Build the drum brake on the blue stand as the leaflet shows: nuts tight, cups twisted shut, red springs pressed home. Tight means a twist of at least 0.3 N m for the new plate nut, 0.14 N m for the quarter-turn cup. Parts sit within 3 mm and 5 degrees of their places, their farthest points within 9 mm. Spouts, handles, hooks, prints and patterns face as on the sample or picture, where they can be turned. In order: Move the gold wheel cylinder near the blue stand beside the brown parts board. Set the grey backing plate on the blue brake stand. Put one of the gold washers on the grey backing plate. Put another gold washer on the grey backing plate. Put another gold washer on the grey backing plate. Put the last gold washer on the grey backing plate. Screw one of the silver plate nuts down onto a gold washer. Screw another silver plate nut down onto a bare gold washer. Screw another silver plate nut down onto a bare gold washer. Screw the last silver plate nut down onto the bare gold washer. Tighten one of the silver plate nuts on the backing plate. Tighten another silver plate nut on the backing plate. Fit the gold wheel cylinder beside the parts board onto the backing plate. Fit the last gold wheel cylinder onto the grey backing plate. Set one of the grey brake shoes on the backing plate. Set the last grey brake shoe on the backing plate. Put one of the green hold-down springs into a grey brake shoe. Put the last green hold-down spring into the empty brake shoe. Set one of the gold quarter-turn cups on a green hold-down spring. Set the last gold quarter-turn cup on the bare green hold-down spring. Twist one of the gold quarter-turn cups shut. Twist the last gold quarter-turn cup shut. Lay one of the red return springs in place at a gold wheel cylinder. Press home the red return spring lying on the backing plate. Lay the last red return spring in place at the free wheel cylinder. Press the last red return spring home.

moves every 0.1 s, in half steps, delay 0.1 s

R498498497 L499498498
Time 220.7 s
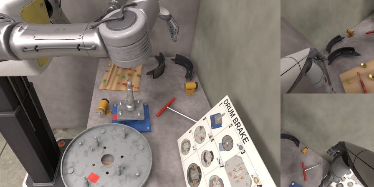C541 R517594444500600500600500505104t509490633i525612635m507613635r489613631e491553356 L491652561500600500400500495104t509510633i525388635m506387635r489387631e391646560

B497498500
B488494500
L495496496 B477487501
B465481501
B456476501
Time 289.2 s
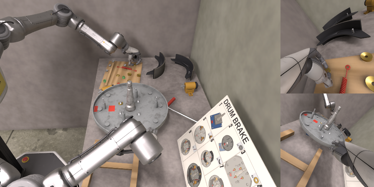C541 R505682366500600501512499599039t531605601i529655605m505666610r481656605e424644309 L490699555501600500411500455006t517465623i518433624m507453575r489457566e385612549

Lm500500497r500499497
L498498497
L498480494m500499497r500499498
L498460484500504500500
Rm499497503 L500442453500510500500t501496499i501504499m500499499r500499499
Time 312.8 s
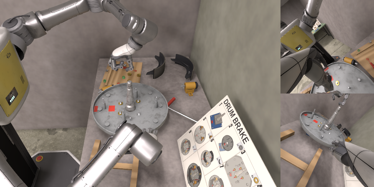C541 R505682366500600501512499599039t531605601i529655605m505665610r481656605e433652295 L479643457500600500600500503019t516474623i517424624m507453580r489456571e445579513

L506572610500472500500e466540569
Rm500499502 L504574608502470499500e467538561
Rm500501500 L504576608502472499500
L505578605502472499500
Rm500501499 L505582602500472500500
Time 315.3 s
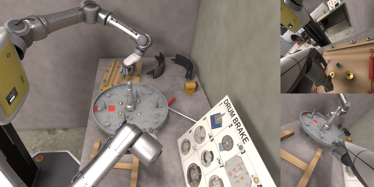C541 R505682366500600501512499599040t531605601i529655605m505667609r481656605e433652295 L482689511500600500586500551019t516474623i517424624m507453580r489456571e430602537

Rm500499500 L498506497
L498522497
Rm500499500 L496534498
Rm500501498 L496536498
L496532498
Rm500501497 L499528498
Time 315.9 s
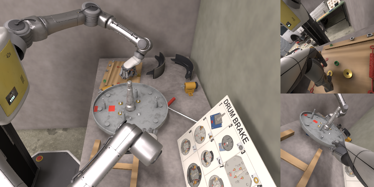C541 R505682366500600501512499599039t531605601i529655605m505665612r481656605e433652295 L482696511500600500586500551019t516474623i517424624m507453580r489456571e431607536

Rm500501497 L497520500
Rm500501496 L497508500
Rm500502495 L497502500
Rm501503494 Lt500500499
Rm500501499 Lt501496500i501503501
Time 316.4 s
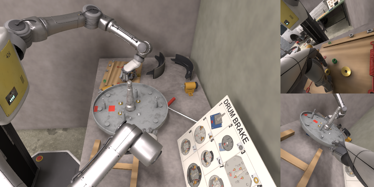C541 R505682366500600501512499599040t531605601i529655605m505667607r481656605e433652295 L482699511500600500586500551019t516474622i517425623m507453580r489456571e431609535

Rm500499503 Lt501495500i501504501
Rm500497505 Lt501495500
Rm500498503 Lt501495500i500505500
Lt501495500i500505500
Lt501495500i500505500
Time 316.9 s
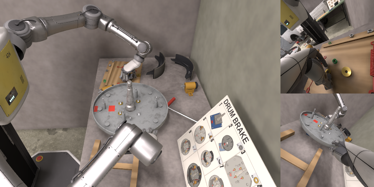C541 R505682366500600501512499599039t531605601i529655605m505666609r481656605e433652295 L482699511500600500586500551010t517468622i518429623m507453580r489456571e431609535

Lt501495500i501504500
Lt501495500i501504501
Lt500498499i500501500
Lt500496498i500504498m500500498r500500498
Rm500499502 Lt500495498m500500496r500500497
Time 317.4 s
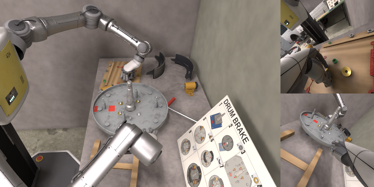C541 R505682366500600501512499599039t531605601i529655605m505666609r481656605e433652295 L482699511500600500586500551005t517464623i518431624m507453580r489456571e431609535

Li501505499r500500497
Lm500500497r500500497
Lm500500497r500500497
Rm500499500 Lm500500497r500500497
L498490501m500500497r500499497
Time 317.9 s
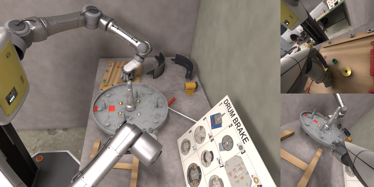C541 R505682366500600501512499599039t531605601i529655605m505666610r481656605e433652295 L482699511500600500586500551005t517464622i518431623m507453574r489456566e431609535

Rm499500499 L500468500m500500497
Rm499499501 L507440490500498500500e506466495
L518418474500494500500m500499498r500499498
Rm500498502 L537416449500488500500
L558430423500482500500
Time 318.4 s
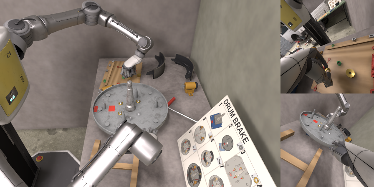C541 R505682366500600501512499599039t531605601i529655605m504666610r481656605e433652295 L485687508500600500585500553006t517464622i519431624m507453570r489455562e432601534

L574444404500478500500e558490430
Rm500498502 L581452397500476500500e568496416
Rm500499501 L575456389500474500500e559498415
Rm500499502 L563460383500474500500e550496416
L543464375499472498500e541490431
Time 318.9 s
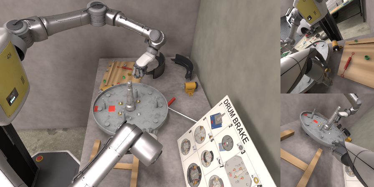C541 R505682366500600501512499599039t531605601i529655605m505665610r481656605e433652295 L504674482499600500572500570006t517464622i519431624m507452570r489454562e446598516

Rm500498502 L524470369499472498500e526490447
Rm500499502 L501474366499472498500e517484463
L481480365499472498500e510480476
L465486367499472498500e509482481
L456488369499472498500e508478480
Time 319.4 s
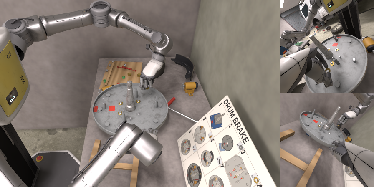C541 R505682366500600501512499599039t531605601i529655605m504666610r481656605e433652295 L506667445499600501551500586006t517464622i519431624m507452570r489454562e450593507

Rm500495505 L455498380499476498500e506482478
L460510398497480500500e510492473
Rm500496503 L472526431497486500500
Rm501500499 L484536467
L491532491
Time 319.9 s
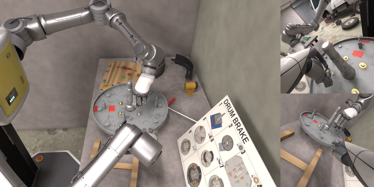C541 R505682366500600501512499599039t531605601i529655605m505665611r481656605e433652295 L498671422499600501537499593006t517464622i519431624m507452570r489454562e452591501

L496516501
Rm500499501
Rm500498502
hold
Rm500498502
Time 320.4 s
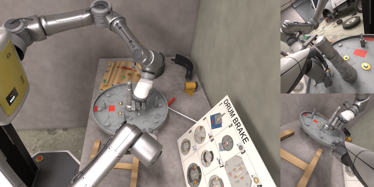C541 R505682366500600501512499599039t531605601i529655605m505665610r481656605e433652295 L498673422500600500537500593006t517464622i519431624m507452570r489454562e453592501

hold
Rm500498503
hold
Rm500498502
Rm500500501
L497500502
L498500504
Rm500499501
hold
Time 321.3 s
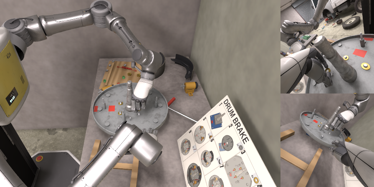C541 R505682366500600501512499599039t531605601i529655605m505666610r481656605e433652295 L498673423500600500537500593006t517464622i519431624m507452570r489454562e452592502

Rm500500499
L498500501
L500514503
L499528506
L499532506i500506498
Rm500501497 L500526503
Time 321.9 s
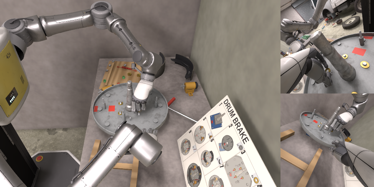C541 R505682366500600502512498599039t531605601i529655605m505665612r481656605e433652295 L498678423499600500537500593006t517464622i518432624m507452570r489454562e453596502

Rm500501497 L498522501e503512490
Rm500501496 L498518501t501496499i501504498
Rm500502495 L498510501t500499499i500501499
Rm500503494 Lt500501500i500499500
Rm500501498
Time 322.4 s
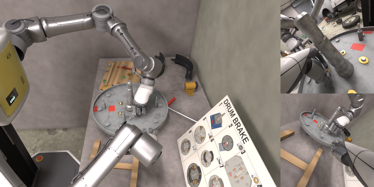C541 R505682366500600501512499599039t531605601i529655605m505666608r481656605e433652295 L499682423500600500537500593006t517464622i518431624m507452570r489454562e453597501

Rm500499502 Lt500502500i500499500
Lt499505500i499496500m500501504r500501504
Rm500499503 Lt499505500i499497500m500500506r500501506
Rm500499502 Li500499500m500500507r500501506
Lm500500506r500501505
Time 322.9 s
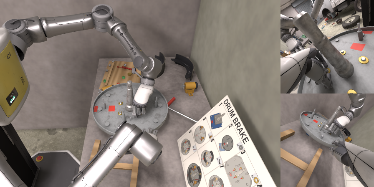C541 R505682366500600501512499599040t531605601i529655605m505667609r481656605e433652295 L499682423500600500537500593013t516469622i518428624m507453575r489456566e453597501

hold
Lr500500502
Rm500499501
Lr500500501
Lm500500501
Rm500499502
hold
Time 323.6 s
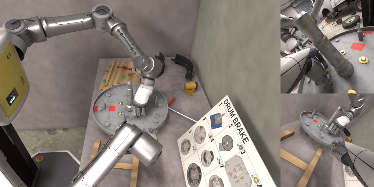C541 R505682366500600501512499599039t531605601i529655605m505666610r481656605e433652295 L499682423500600500537500593013t516470622i518428624m507453580r489456571e453597501

Le499534508
Rm500499501 Le494560519
Le489578523
Le489580515
Le489580508
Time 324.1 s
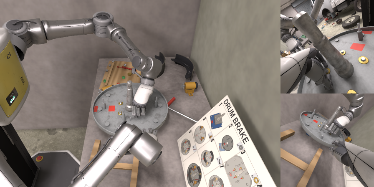C541 R505682366500600501512499599039t531605601i529655605m505666610r481656605e433652295 L499682423500600500537500593013t516470622i518428624m507453580r489456571e451610505

Le487582502
Le488576497
hold
Rm500499501
hold
